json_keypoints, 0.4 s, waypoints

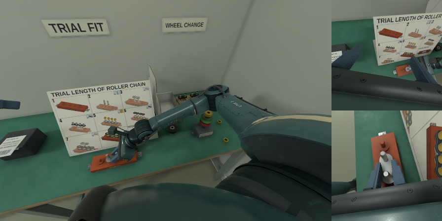R 408 52 34, 18 69 -70, 97 -25 0, 22. L 512 244 333, 56 -43 -71, -61 -80 1, 110. Base. Head -29 42. Camera 103 -40 509, 65 -35 -67, -48 -88 0
{"right": {"points": [386.3, -31.0, 117.3, 387.6, 57.4, 33.5, 428.3, 47.0, 33.7]}, "left": {"points": [444.5, 295.5, 418.3, 472.2, 192.0, 333.8, 551.0, 295.4, 333.0]}, "base": [0.0, 0.0, 0.000], "head": [-0.498, 0.735]}

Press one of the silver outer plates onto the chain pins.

{"right": {"points": [386.0, -31.2, 115.9, 379.9, 58.5, 31.5, 435.1, 44.3, 31.7]}, "left": {"points": [444.7, 295.8, 418.6, 472.4, 192.3, 334.1, 551.2, 295.7, 333.3]}, "base": [-0.1, 0.1, 0.000], "head": [-0.497, 0.735]}
